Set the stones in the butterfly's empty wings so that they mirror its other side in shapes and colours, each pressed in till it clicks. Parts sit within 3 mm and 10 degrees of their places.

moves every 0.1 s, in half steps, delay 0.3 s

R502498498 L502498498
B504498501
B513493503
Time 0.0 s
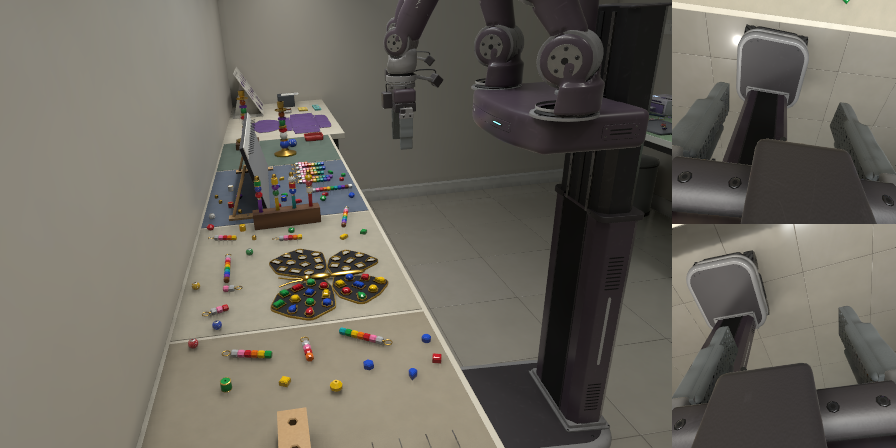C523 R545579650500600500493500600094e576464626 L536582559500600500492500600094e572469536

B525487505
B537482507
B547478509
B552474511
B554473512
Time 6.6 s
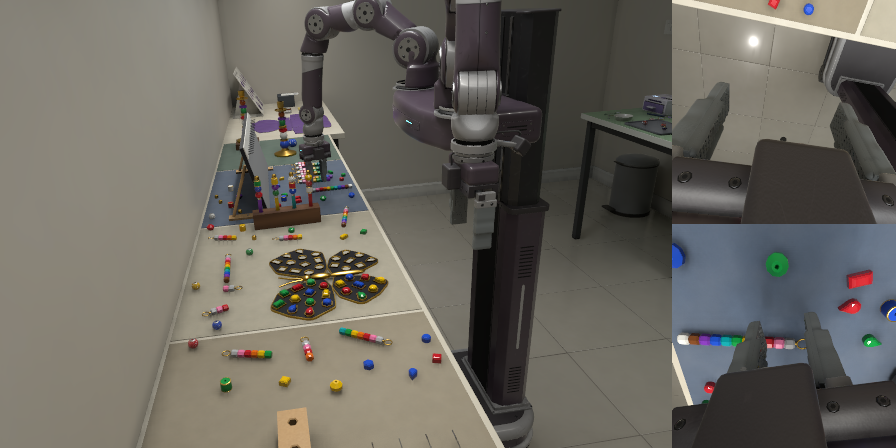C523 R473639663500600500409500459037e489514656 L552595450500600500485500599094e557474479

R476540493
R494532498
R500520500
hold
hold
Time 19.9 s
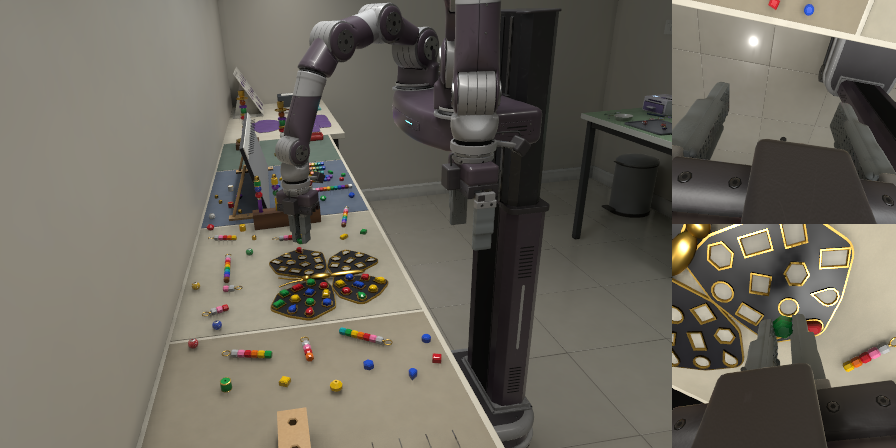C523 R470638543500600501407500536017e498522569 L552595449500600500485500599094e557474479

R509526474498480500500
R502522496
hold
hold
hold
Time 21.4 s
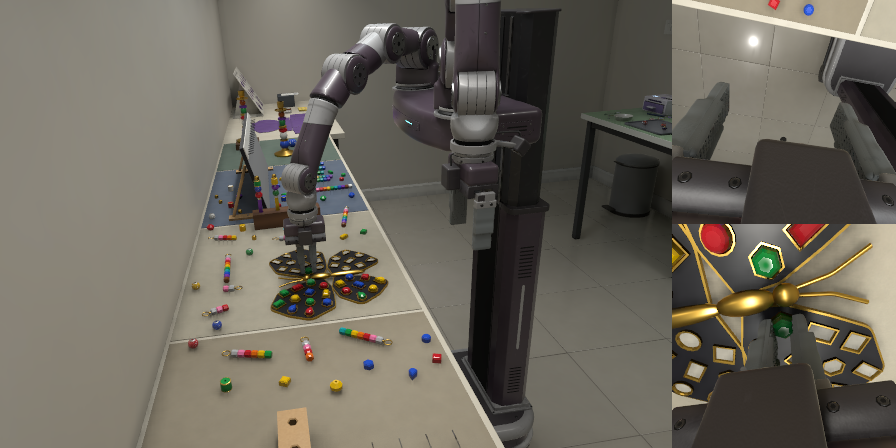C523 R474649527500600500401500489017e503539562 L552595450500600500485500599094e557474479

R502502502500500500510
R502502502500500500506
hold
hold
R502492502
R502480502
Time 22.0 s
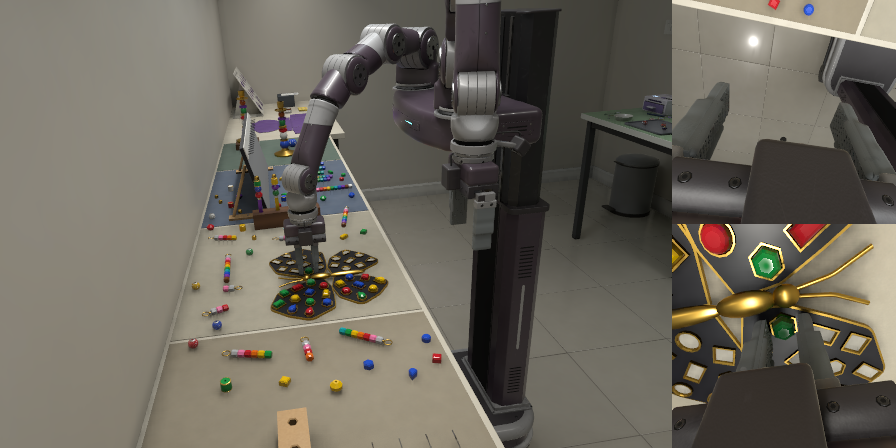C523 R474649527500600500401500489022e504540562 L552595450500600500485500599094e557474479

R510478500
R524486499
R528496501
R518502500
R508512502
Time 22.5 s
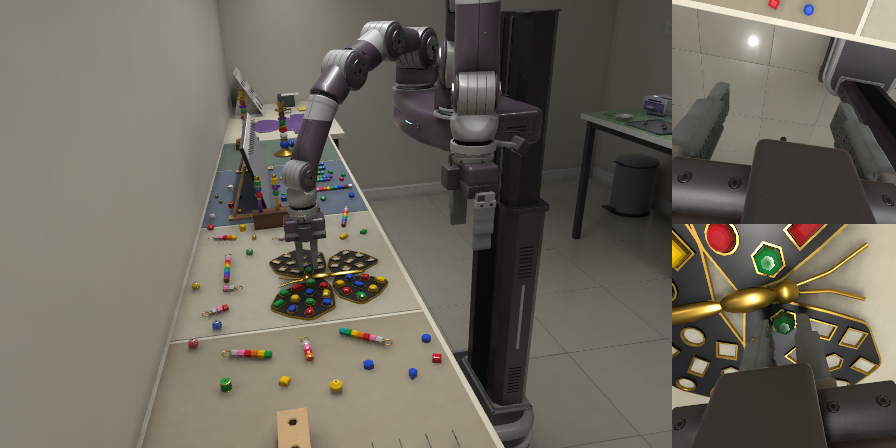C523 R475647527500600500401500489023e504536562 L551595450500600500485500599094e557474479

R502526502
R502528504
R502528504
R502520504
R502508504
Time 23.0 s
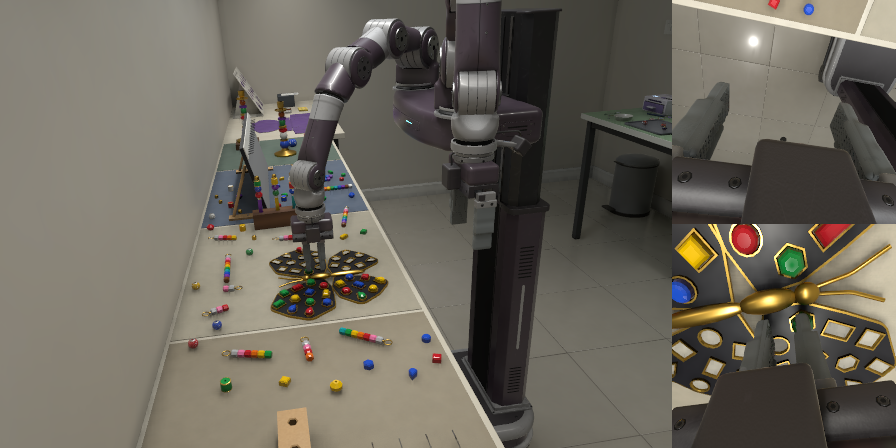C523 R478647526499600500401499489022e506536560 L552594450500600500485500599094e557474479

R502500504
hold
hold
hold
hold
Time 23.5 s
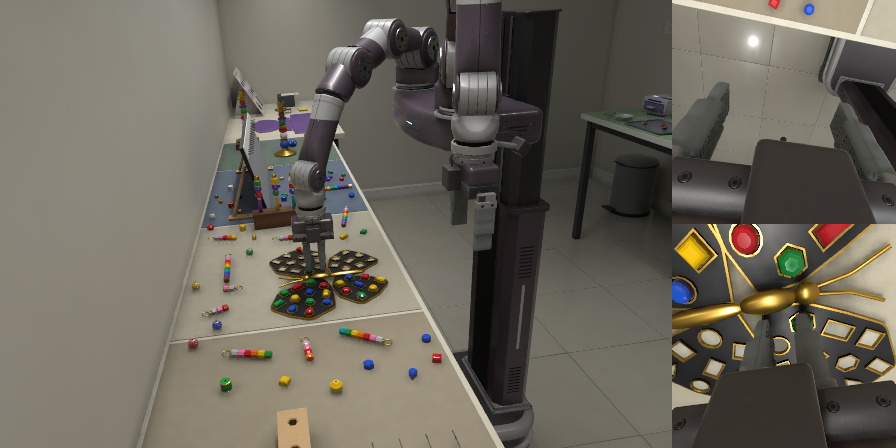C523 R479647526499600500401499489023e506535560 L552595449500600500485500599094e557474479

R502480504500502500508
R500458512
R493442542500506500500
R488436578500514500500
R485436602500520500500
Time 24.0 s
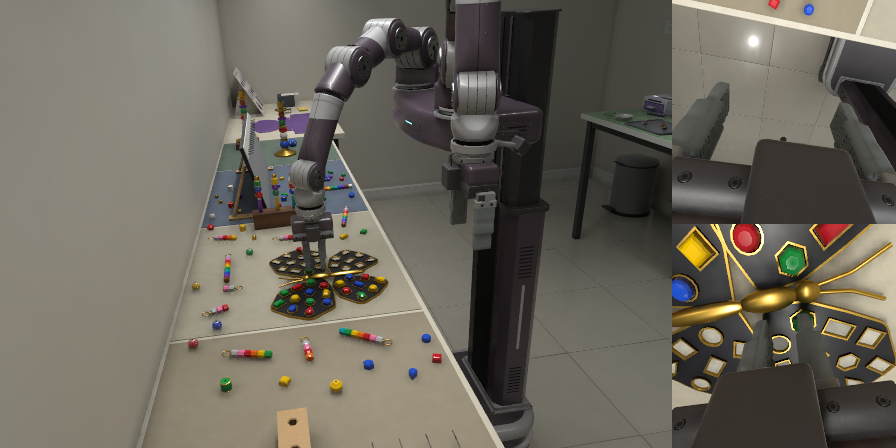C523 R479646527500600500401500490031e506534561 L552595449500600500485500599094e557474479

R483436612502524498500
R481436616502528498500
R481436616502530500500
R483438616502532500500
R483436616502536498500
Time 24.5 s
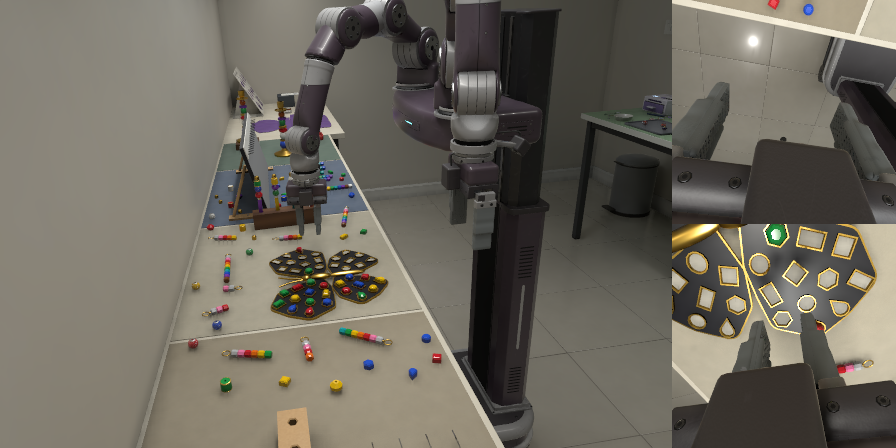C523 R475630547499600499400500504031e501512571 L552595450500600500485500599094e557474479

R481436616502536498500
R481438616502536500500
R483444618504538498500
R483450622504538496500
R481462626502536496500
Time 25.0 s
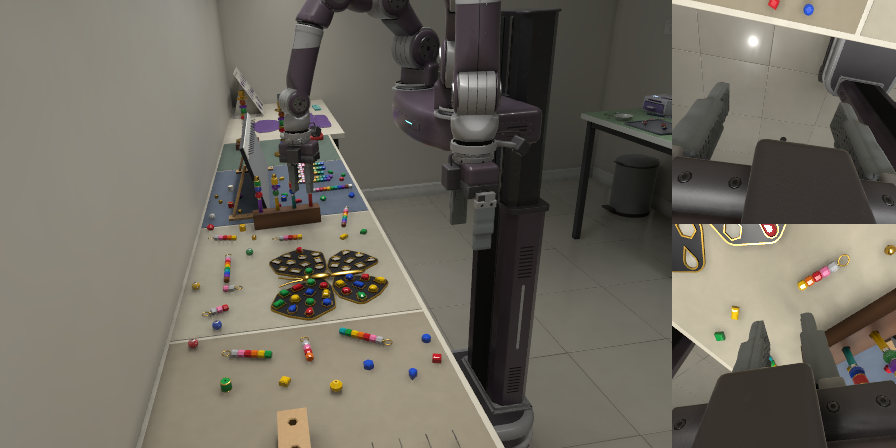C523 R470613577500600499406500534031e497493592 L552595450500600500485500599094e557474479

R481476628502536498500
R479492628502534500500
R479510624502530502500
R484554598502520502500
R490594568502512502500
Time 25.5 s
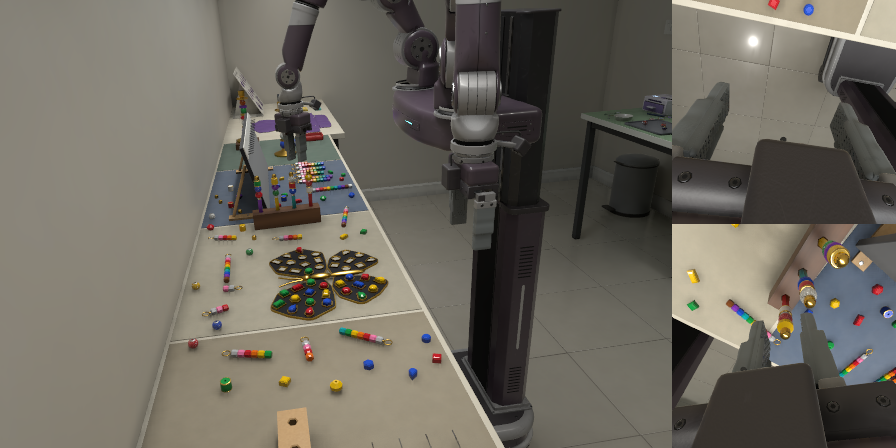C523 R465601609502600499423502563031e497483614 L552595450500600500485500599094e557474479

R493616544502508502500
R495620530
R499608522502504502500
R500590518
R500566512
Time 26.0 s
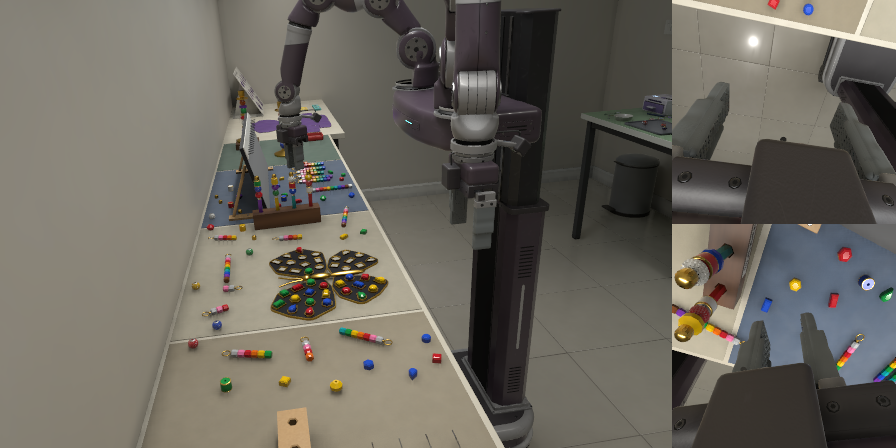C523 R461619631501600499435501576031e488497629 L552594450500600500485500599094e557474479

R502544506
R502522502
R500506502
hold
hold
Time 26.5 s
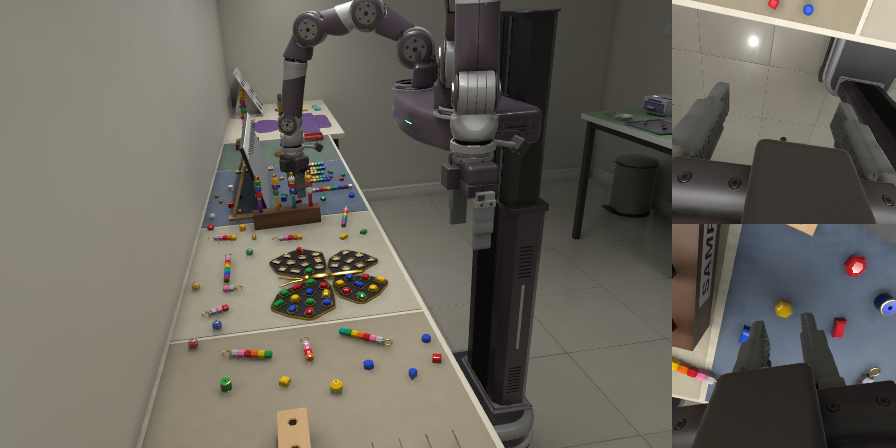C523 R461640635501600500436501577031e482517632 L551594450500600500485500599094e557474479

R502514500
R504530500
R504536502
R502534502
R500524500
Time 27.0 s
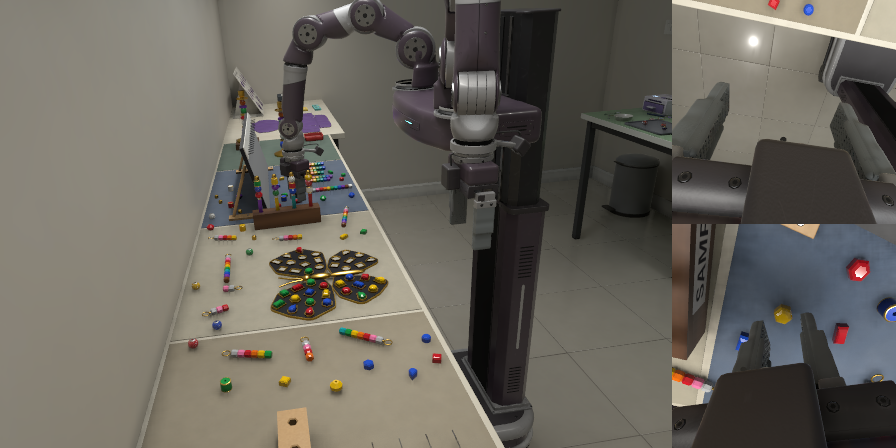C523 R461643635500600500436500577031e481519632 L552595450500600500485500599094e557474479

R502512500
hold
R502500502
hold
hold
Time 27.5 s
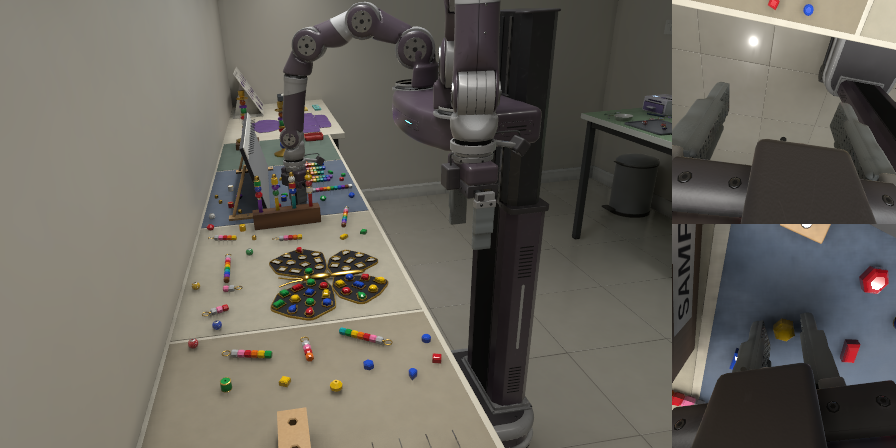C523 R461650635500600500436500577031e480526632 L551595450500600500485500599094e557474479

R502498502500500500469
hold
R502498500
hold
R500496500
R500480502
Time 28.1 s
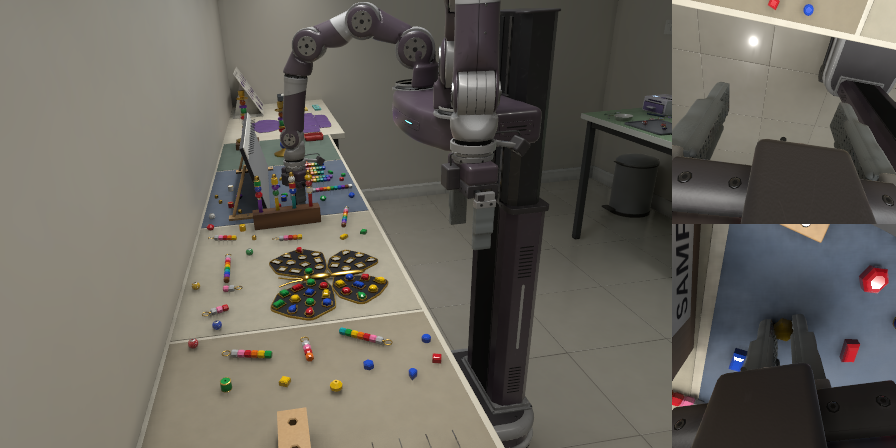C523 R461650635500600500436500577017e480526632 L551595450500600500485500599094e557474479

R502458500
R502428496
R502402490
R502386484
R504380480
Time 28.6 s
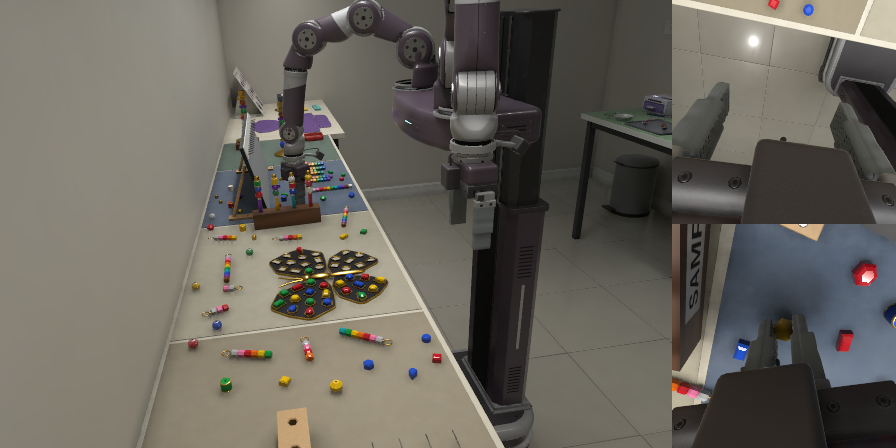C523 R461644635500600500436500577017e481522632 L551595450500600500485500599094e557474479

R503378476500502498500
R503382470
R503402444498504498500
R504428416498508498500
R503464392500510498500
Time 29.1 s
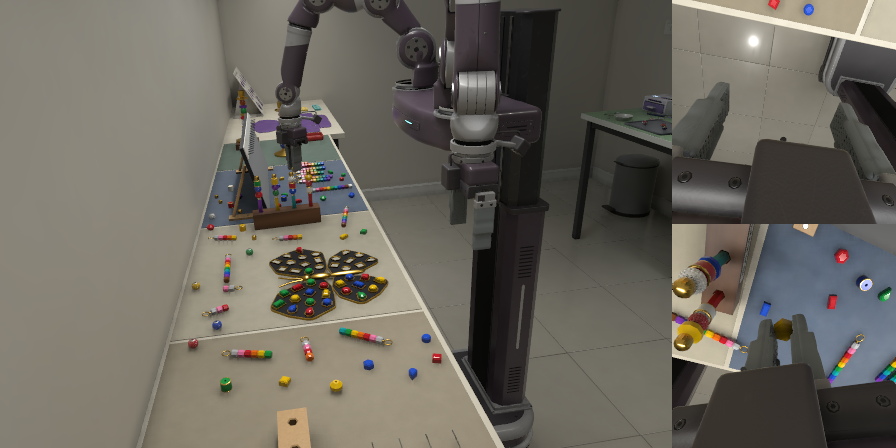C523 R461613629499600501437499577017e489495627 L552595450500600500485500599094e557474479

R503498380500512498500
R503520378498514500500
R503530380496516500500
R503546386496514500500
R505560392498512500500
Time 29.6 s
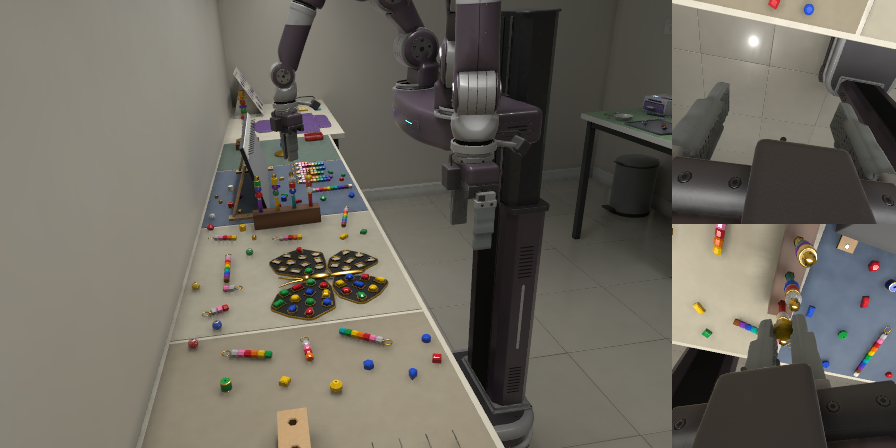C523 R461602603500600502444499583017e496484612 L552595450500600500485500599094e557474479

R505570396498512502500
R504574400498512502500
R504574400498512500500
R504574400498512500500
R504574402498510502500
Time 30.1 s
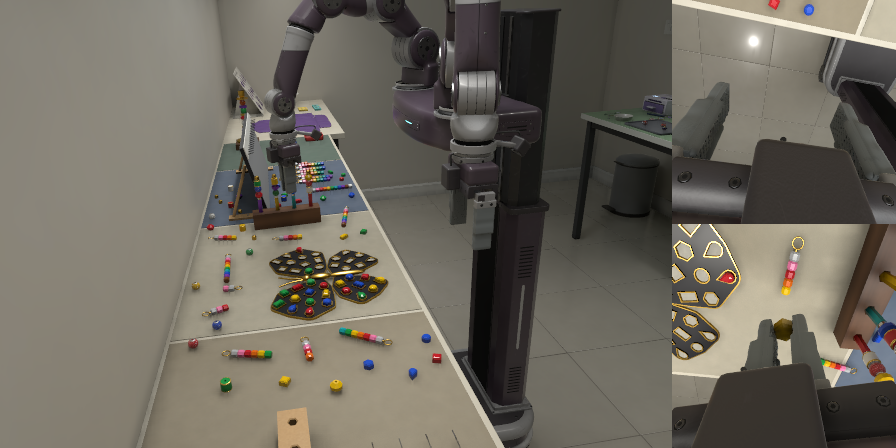C523 R462617574500600501454499589017e494498592 L551595450500600500485500599094e557474479

R504572406496508502500
R504564420496506502500
R504556436498504502500
R503544462
R502534486
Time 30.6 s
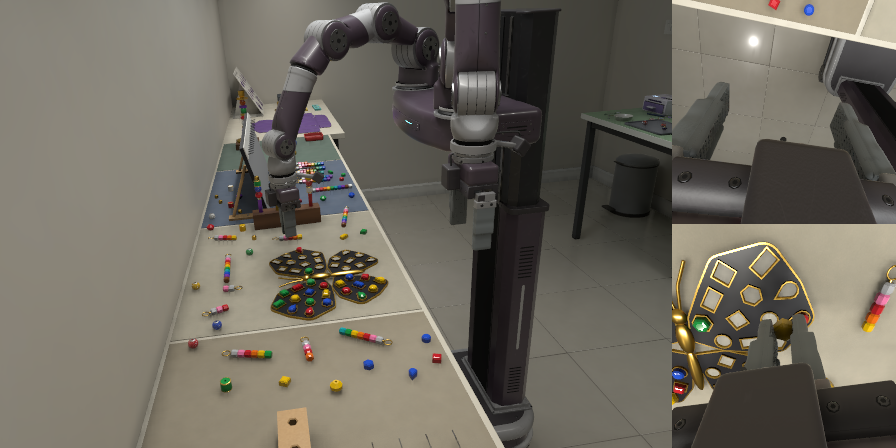C523 R462636547500600501463499593017e494521575 L552595449500600500485500599094e557474479

R502520498
hold
hold
hold
R500506502500502500500
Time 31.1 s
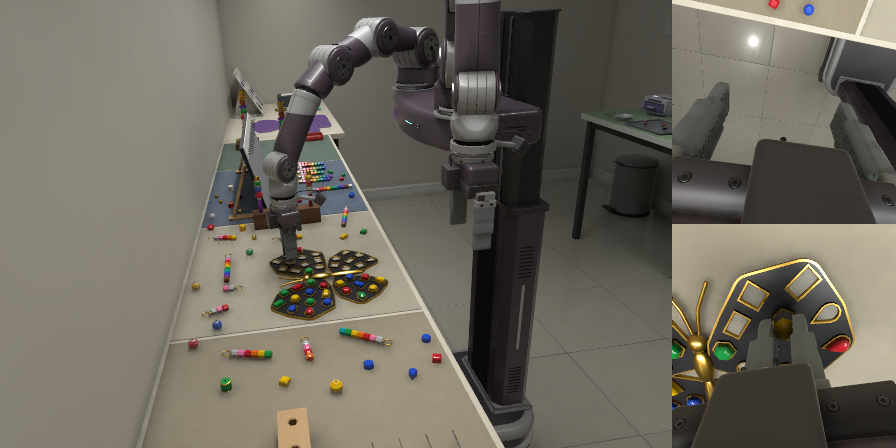C523 R462645540500600500464500593017e496535570 L552595450500600500485500599094e557474479

R500512502
R502514504
R502510502
R502508502
R502506502
hold
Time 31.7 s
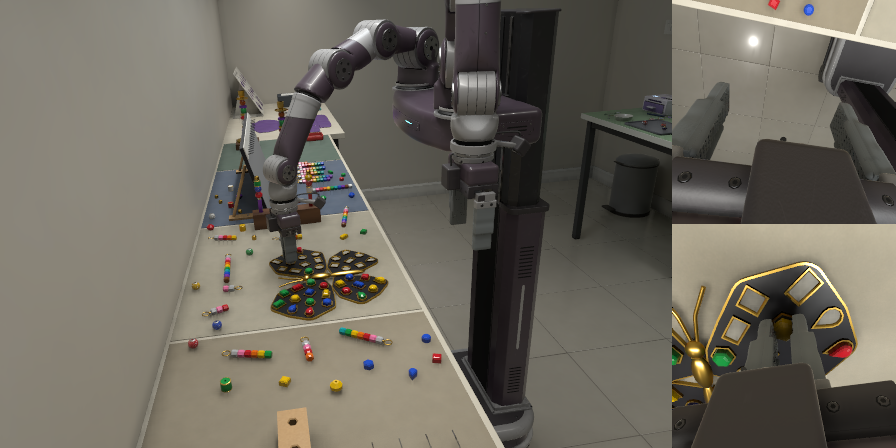C523 R462648540500600500465499594017e496537570 L551595450500600500485500599094e557474479

hold
hold
R502502502500500500510
R502502502500500500506
hold
hold
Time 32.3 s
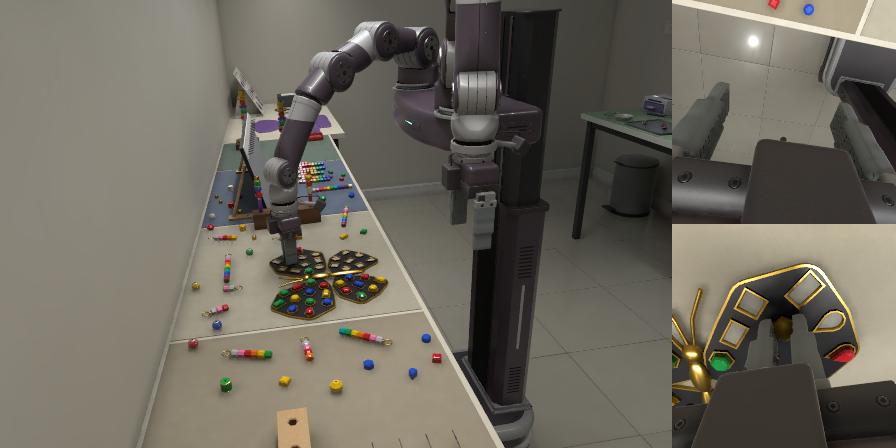C523 R462649540500600500465500594017e496538570 L552595450500600500485500599094e557474479

R502492502
R502480502
R504478494
R508488480
R511496478
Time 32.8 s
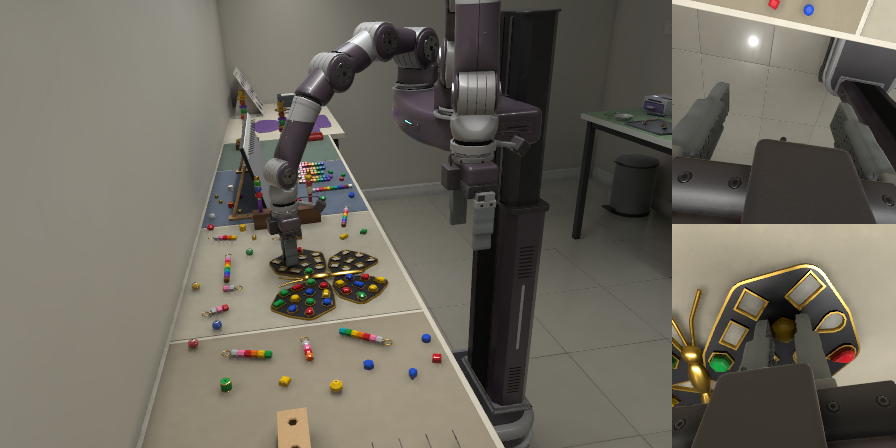C523 R462649540500600500465499594023e496538570 L551595450500600500485500599094e557474479

R506502488
R504512496
R502524500
R502528502
R502528504
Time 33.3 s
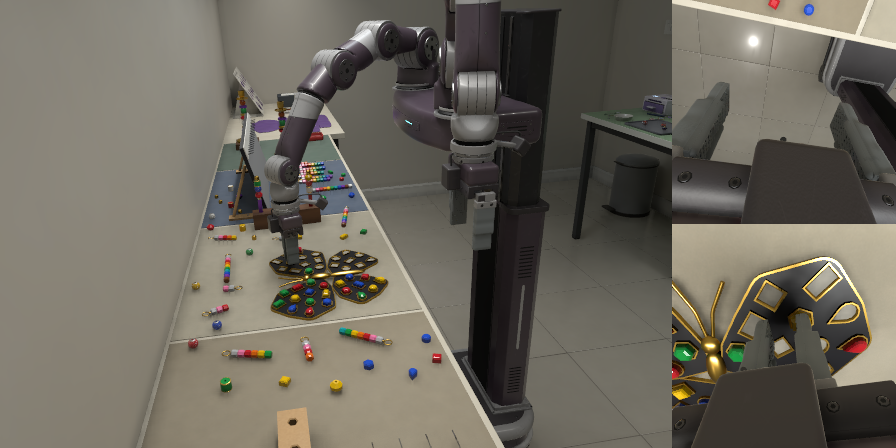C523 R463647536500600501465499594023e497537568 L552595449500600500485500599094e557474479

R502520504
R502508502
R502500502
hold
R502500502
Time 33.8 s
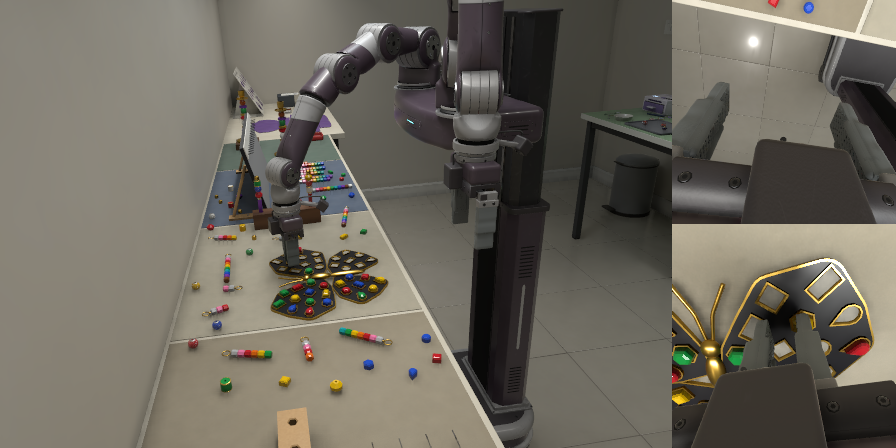C523 R463647536499600502465498594023e497539568 L552595450500600500485500599094e557474478

hold
R502500502498500500500
R502492502
R502478502
R512462514498496500500
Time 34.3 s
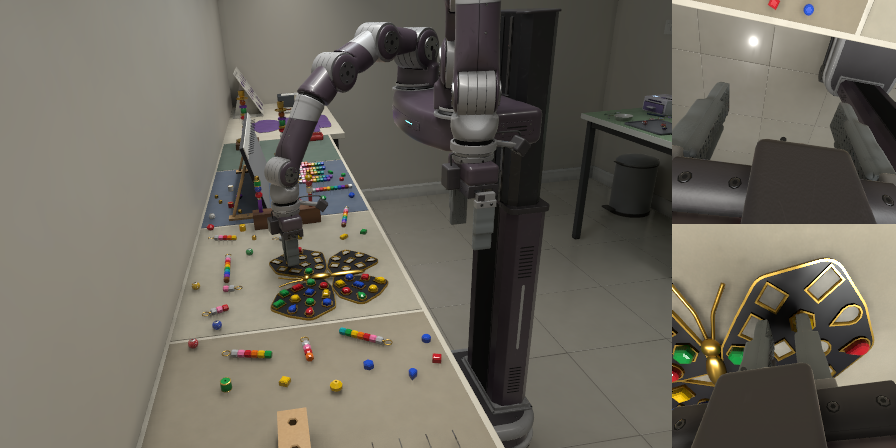C523 R463647536500600501465499594023e497538568 L552595450500600500485500599094e557474479

R531456539500490500500
R550460563500482500500
R564470580500474500500
R572482590500466498500e506436520 Le500502500
R574492594502462498500
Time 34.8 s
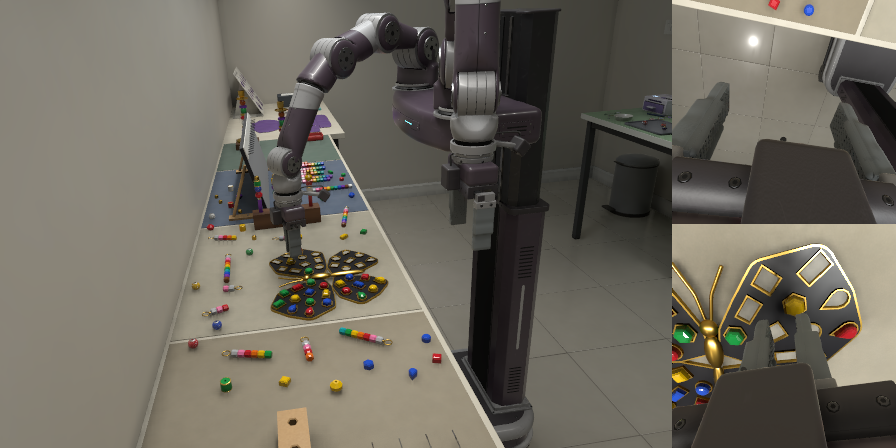C523 R466641540500600500461500592023e497528569 L551595449500600500485500599094e557474479

R572498592502462500500
R570504588502464500500
R564508578500472498500
R552512565500480498500e488502508 Le500500502
R535514545502488498500e488510502
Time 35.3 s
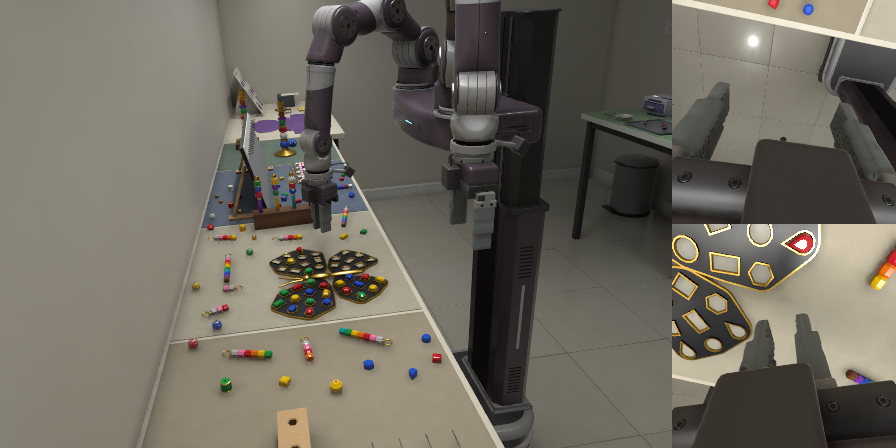C523 R484637562499600500436500576023e500512575 L552595450500600500485500599094e557474479

R517518524e492518498
R508518510500498500500e496518498
Re498510498
hold
hold
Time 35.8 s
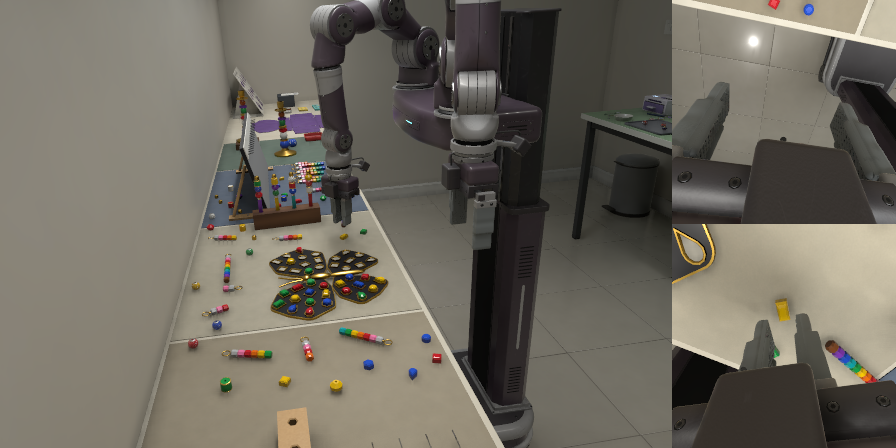C523 R496640576500600500424500565023e498513577 L552594450500600500485500599094e557474479

hold
hold
hold
R498498500
hold
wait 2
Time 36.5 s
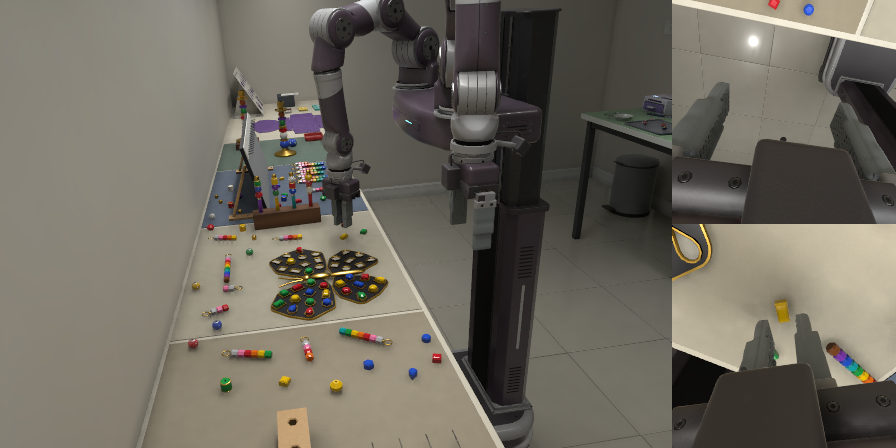C523 R496641577500600500423500564023e497515577 L552595450500600500485500599094e557474479

R502516500500502500503
R504532500
R504536500
R502532502
R502524502
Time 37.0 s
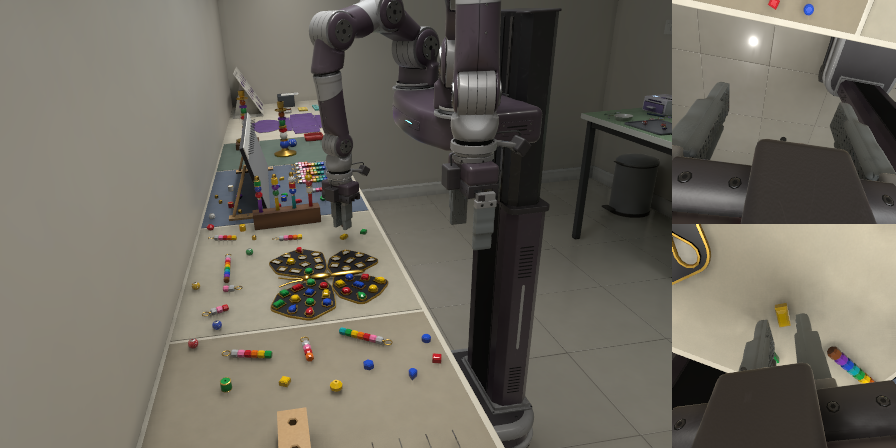C523 R496644576500600500424500565026e497516577 L552595450500600500485500599094e557474479

R502512502
R502504502
hold
hold
R500498502500500500475
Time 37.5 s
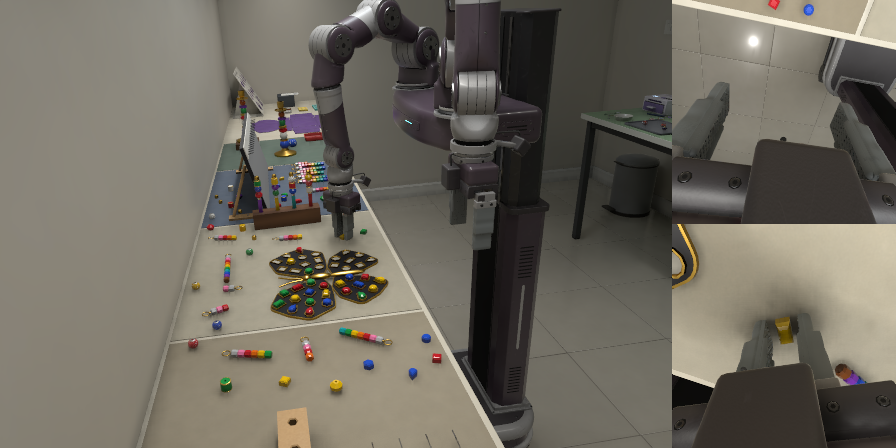C523 R496651576500600500424500565026e496524576 L552595450500600500485500599094e557474479

hold
hold
R502500502
R502496502
R502480502
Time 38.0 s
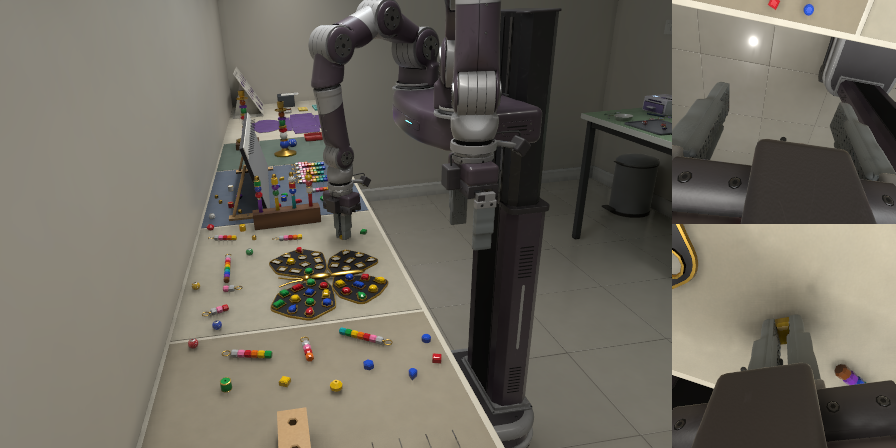C523 R496651576500600500424500565011e496524576 L552595450500600500485500599094e557474479

R500462496500496498500
R489448474506480492500
R477444447510460486500
R466458425504438492500
R458482415494420500500
R456498413490414506500
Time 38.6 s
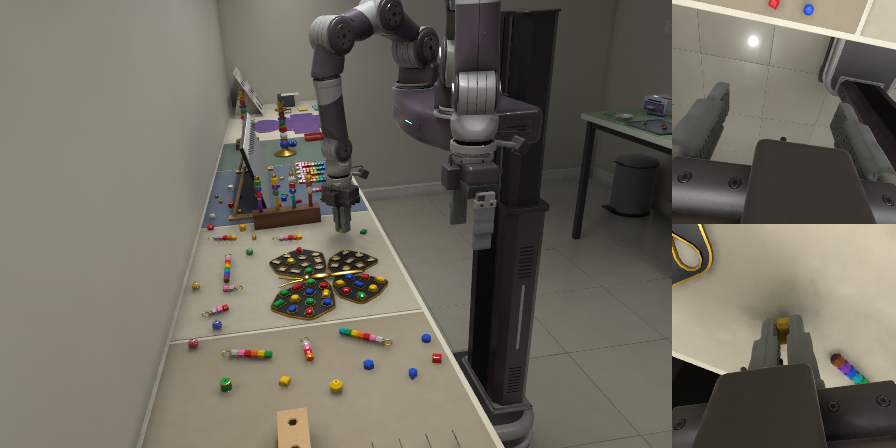C523 R495644574502600502420501560011e498517575 L552595450500600500485500599094e557474479

R458506413490416506500
R462514421492430504500
R468522433494448502500
R479528459496470502500
R492528486
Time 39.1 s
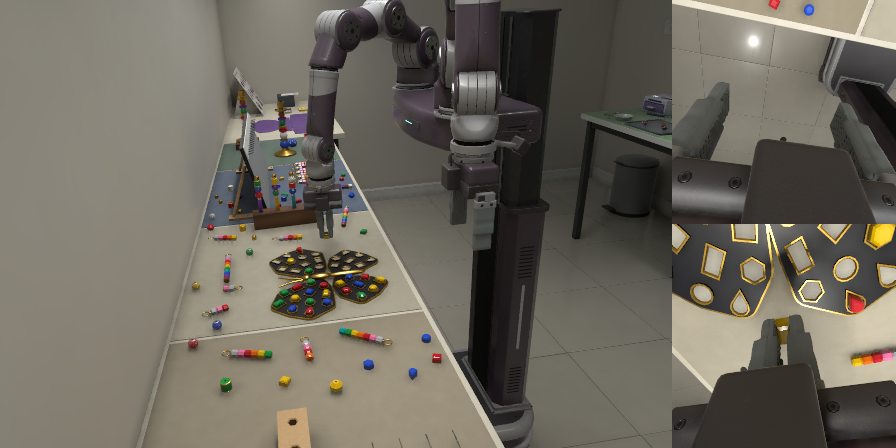C523 R484639552501600502400501494011e501517568 L552595449500600500485500599094e557474479

R500518500
hold
hold
hold
hold
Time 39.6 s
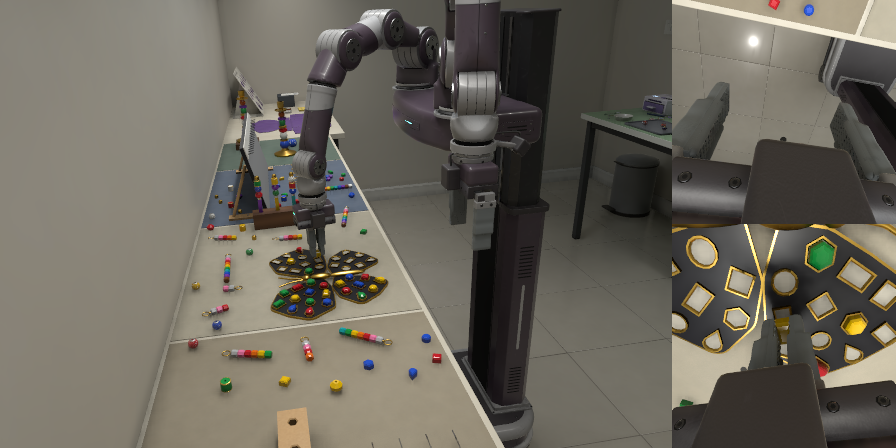C523 R479645542500600500405500469011e501526565 L551595449500600500485500599094e557474479

hold
R502504502
R502512502
R502514500
R500510500
R502508502
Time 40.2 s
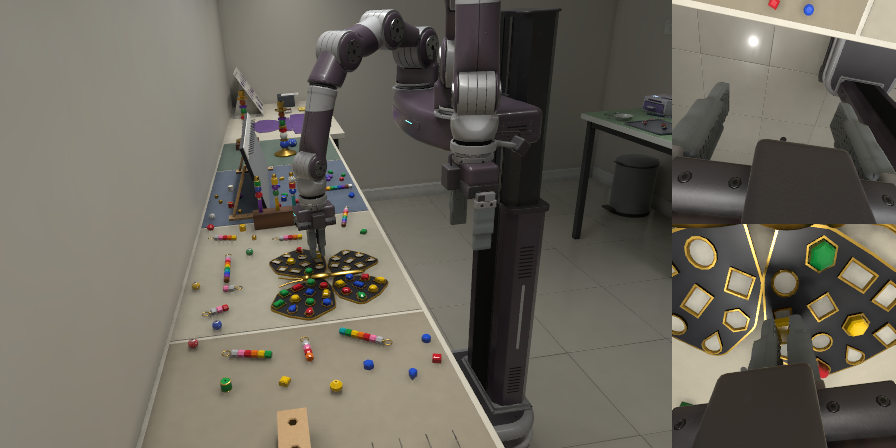C523 R479647542500600500405500469011e501527565 L552595450500600500485500599094e557474479

R502504502
R502502502
hold
hold
R502500502500498500510
R502500502500498500506
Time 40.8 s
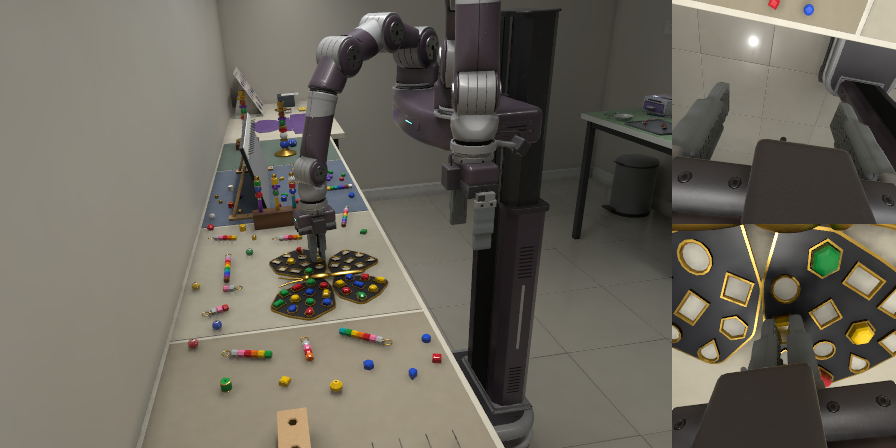C523 R479649542500600500405500469011e501530565 L552595450500600500485500599094e557474479

R500500502500500500500
hold
R502492502
R502480502
R508478504
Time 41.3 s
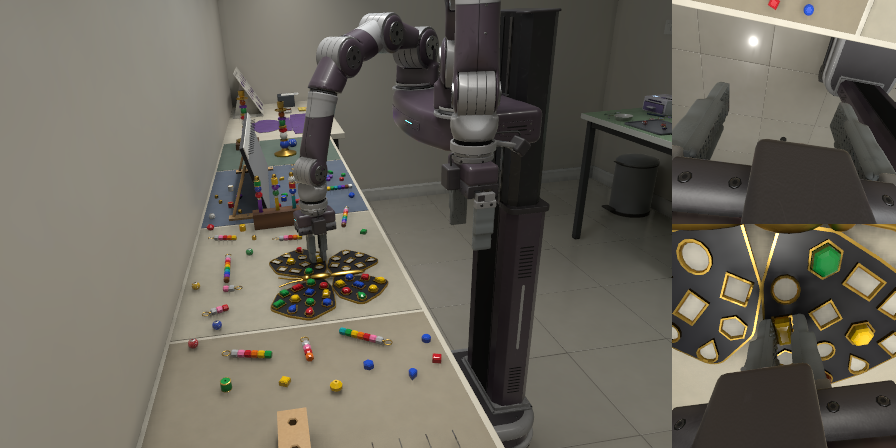C523 R479649542500600500405500469017e501530565 L552595449500600500485500599094e557474479

R520488508
R522498509
R514502506
R506510504
R502524502
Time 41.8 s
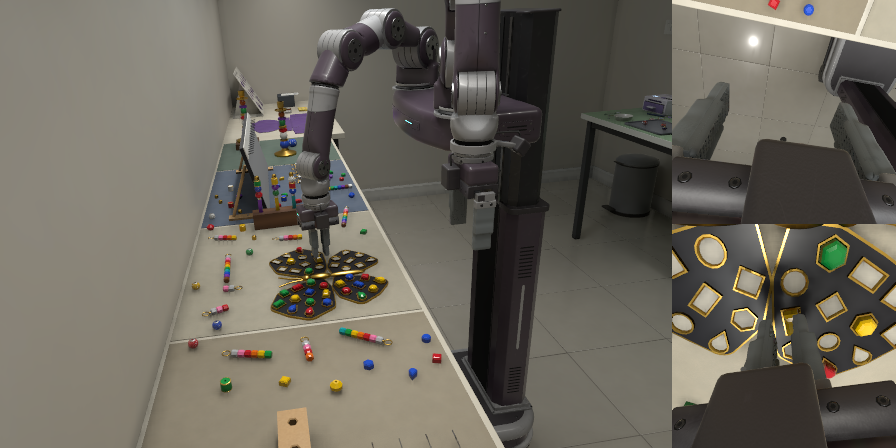C523 R482646543500600500405500469017e502526564 L552595450500600500485500599094e557474479

R502526502
R504526502
R502520502
R502506502
R502500502
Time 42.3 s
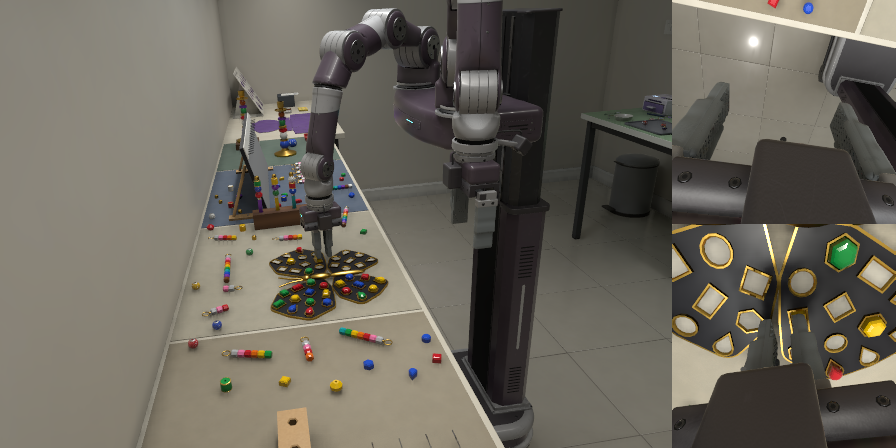C523 R483647543498600499405498469017e502527564 L552594450500600500485500599094e557474479

R502500502
hold
hold
hold
R502482502500500500512
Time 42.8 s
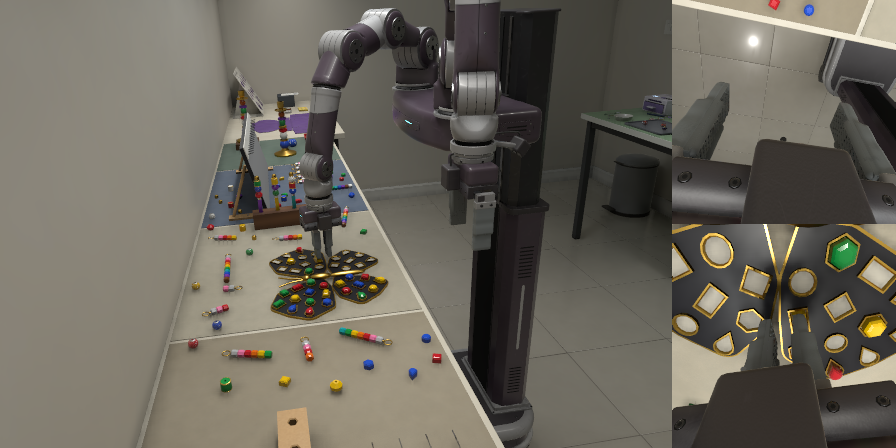C523 R483647543500600500405500469017e502526564 L551595449500600500485500599094e557474479

R506464508500502500500
R525456537500514500500
R548458571500528500500
R564468594500544500500
R571482604500556498500
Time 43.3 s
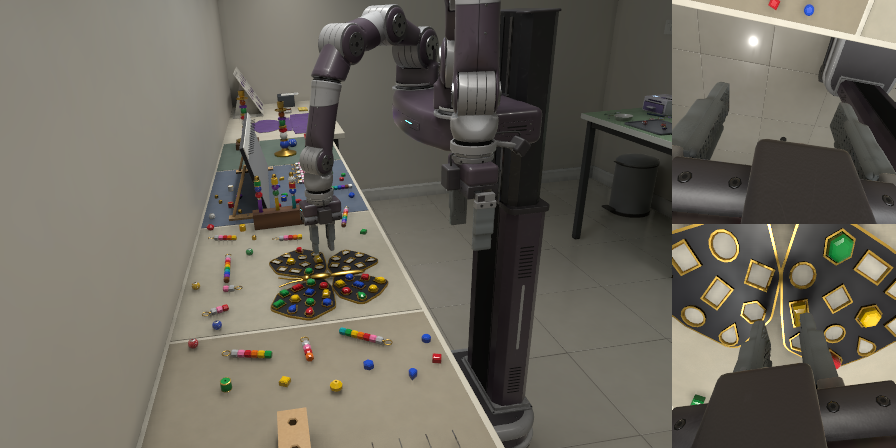C523 R484642544499600500404499471029e503523564 L551595449500600500485500599094e557474479

R573494606500560498500
R569504604502558500500
R560508590502546500500
R548512571500532500500
R531518545500518498500
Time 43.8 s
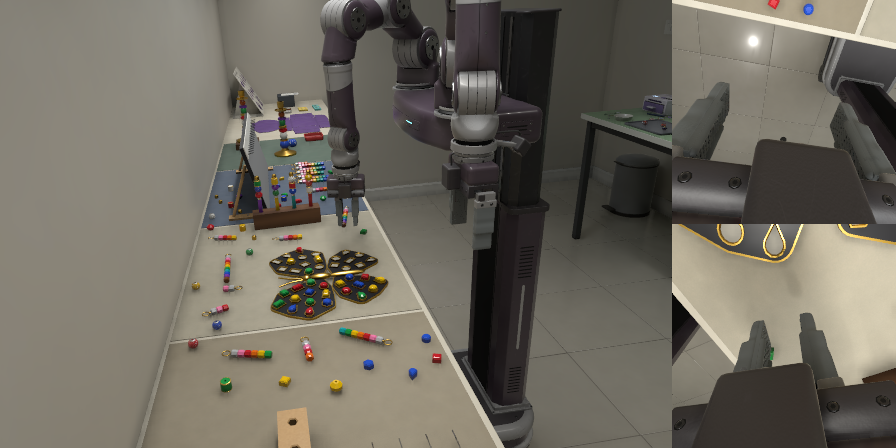C523 R502637570499600499401500516029e505510571 L552595450500600500485500599094e557474479

R513522522
R504514508
hold
hold
R502514502500502500500
